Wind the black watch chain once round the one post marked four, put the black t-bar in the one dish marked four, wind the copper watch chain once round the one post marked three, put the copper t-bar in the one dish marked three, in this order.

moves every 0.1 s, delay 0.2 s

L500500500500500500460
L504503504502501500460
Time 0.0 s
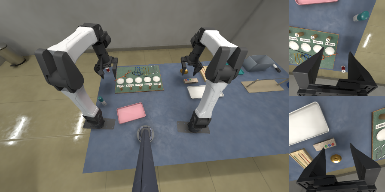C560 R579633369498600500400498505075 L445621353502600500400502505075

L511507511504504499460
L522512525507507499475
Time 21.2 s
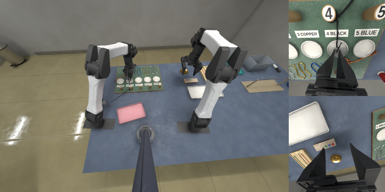C560 R579633369498600500400498505075 L473656378500600506402498521012

L491460494498482502500
L492444501502471500508
L489441511505459498500
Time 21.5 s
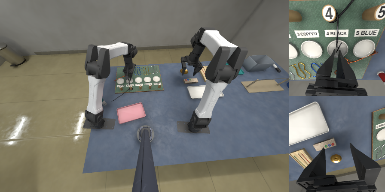C560 R579633369498600500400498505075 L472655377499600504402498519012

L484446518507448497500
L478461526508443495500
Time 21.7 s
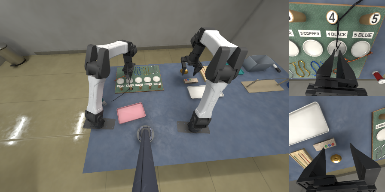C560 R579633369498600500400498505075 L472650378498600503400498509020

L475478533509441494500
L477495530507448495500
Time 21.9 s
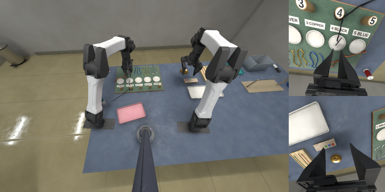C560 R579633369498600500400498505075 L470643381499600506401500487020

L482507523506457496500
L489516514504470498500
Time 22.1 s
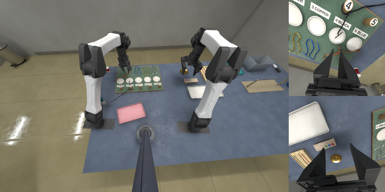C560 R579633369498600500400498505075 L466642384499600508407502462020

L494523505501481500500
L497517504501489500500
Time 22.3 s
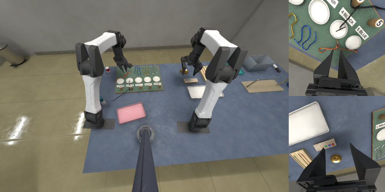C560 R579633369498600500400498505075 L463643388499600509417504445020

hold
L498505507
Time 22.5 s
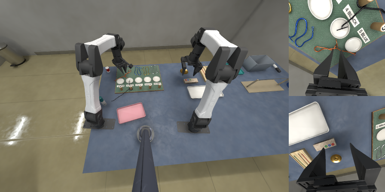C560 R579633369498600500400498505075 L462648387498600506421502438020

hold
hold
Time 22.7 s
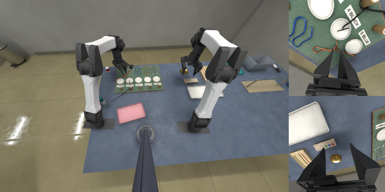C560 R579633369498600500400498505075 L462648387498600507423503437020

hold
L496503503501497501500
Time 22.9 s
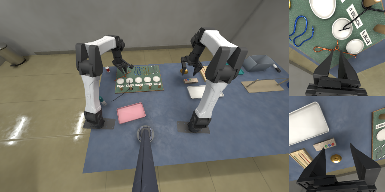C560 R579633369498600500400498505075 L463648388498600508423504436020

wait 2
L497509503
L497517503500497500500
L498524501498497500500
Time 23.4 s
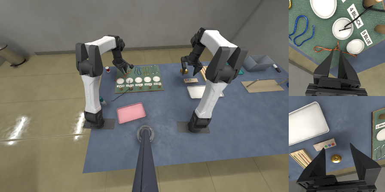C560 R579633369498600500400498505075 L463648388498600508423504436020

L499529499497498499500
L500530499497498499500
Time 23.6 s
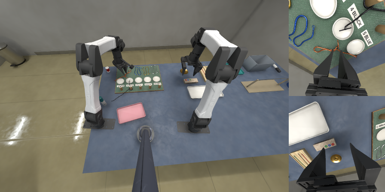C560 R579633369498600500400498505075 L463650388499600508423504436020

L500531498496498499500
L500529497
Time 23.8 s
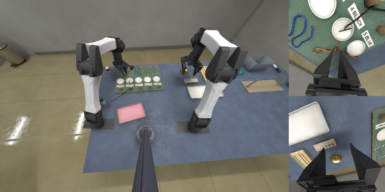C560 R579633369498600500400498505075 L463652387499600508423504436020

L500525498
L500521499
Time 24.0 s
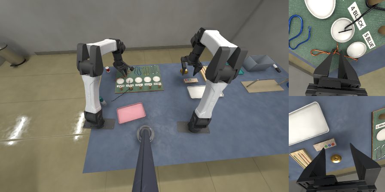C560 R579633369498600500400498505075 L463655387498600506423503436020

L500519500
L500519500
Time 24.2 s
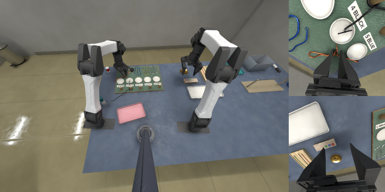C560 R579633369498600500400498505075 L463657386498600506423503436020

L500519499
L499518498497498499500
